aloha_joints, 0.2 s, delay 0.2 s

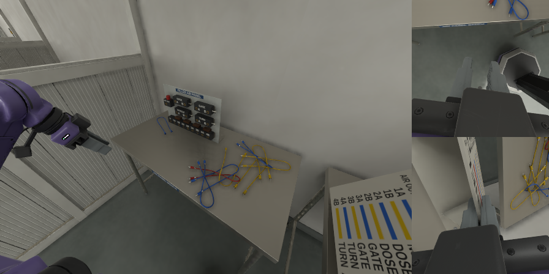R joints 141 83 45 66 82 121 -40, 456 -566 285, 14 49 -86, 25 83 51, 7. L joints 139 103 85 118 -21 -133 37, 366 425 404, 38 -27 -88, -57 -82 0, 25. Torso joints 824. Base. Head 15 38. Camera 134 22 702, 76 21 -62, 26 -97 0
[2.420, 1.803, 1.480, 2.052, -0.375, -2.319, 0.652, 0.27, 2.460, 1.443, 0.784, 1.152, 1.431, 2.114, -0.690, 0.08, 0.824, 0.000, 0.000, 0.000, 0.264, 0.664]

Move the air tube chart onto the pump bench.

[2.420, 1.805, 1.480, 2.051, -0.375, -2.320, 0.651, 0.27, 2.400, 1.462, 0.757, 1.056, 1.479, 2.041, -0.729, 0.00, 0.824, 0.000, 0.000, 0.000, 0.264, 0.664]
